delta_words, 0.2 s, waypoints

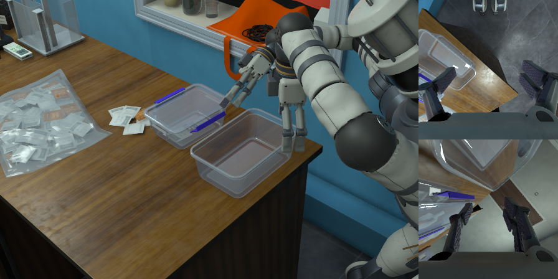R 25 771 1181, -62 42 -67, 35 -61 -71, 64. L 139 654 874, 0 100 0, 3 0 -100, 120. Camera 1671, -2 61 79, 100 4 0

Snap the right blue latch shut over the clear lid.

R left 5 down 3 away 4 tipaway 12 ccw 7 tipleft 12 L right 0
